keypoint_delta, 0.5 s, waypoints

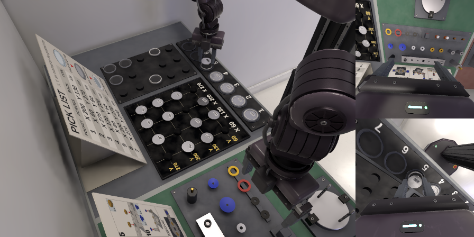R 99 697 842, 0 100 0, 96 0 -29, 39. L 161 506 211, 0 100 0, 47 0 -88, 110. Base. Camera 742, -2 79 62, 100 2 0

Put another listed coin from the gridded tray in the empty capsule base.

R501503499505499497494499501 L500500500 B500500500
